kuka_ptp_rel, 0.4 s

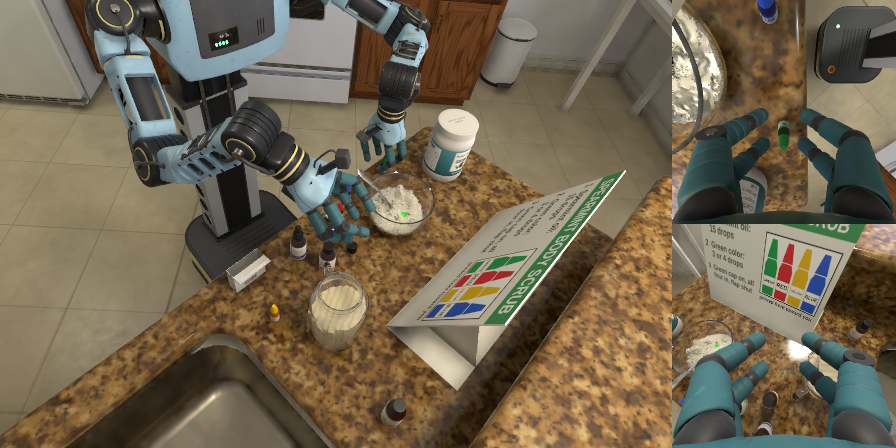R joints 49 13 -15 91 40 -85 79, 656 -120 1135, 62 45 -64, 59 -81 0, 36, tips 19 -26 131, 19 26 131, -19 26 131, -19 -26 131. L joints 60 38 -63 102 69 -102 56, 467 150 968, -1 0 -100, -100 1 1, 32, tips 19 24 131, 19 -24 131, -19 -24 131, -19 24 131. Torso joints 752. Base. Camera 927 -445 1681, -42 43 -80, 64 76 7

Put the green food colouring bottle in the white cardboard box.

R: GRIP(36.2)
L: PTP_REL {A1 -0.52, A2 -0.85, A3 0.92, A4 -1.05, A5 -0.67, A6 -0.71, A7 7.63}
L: GRIP(31.6)
